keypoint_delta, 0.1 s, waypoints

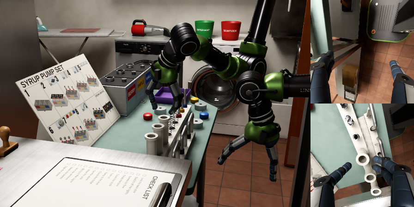R 24 385 1015, 0 100 0, 85 0 -53, 50, tips 0 -34 146, 12 33 146, -12 33 147. L 254 494 819, -25 97 6, 93 25 -26, 126, tips 0 75 145, 12 -74 147, -12 -74 147. Base. Camera 1340, 0 34 94, 100 1 0

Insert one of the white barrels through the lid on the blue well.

R500526500504500498496500502t500501500i500499501m500500500 L499500501i500500500m500500500 B500501500
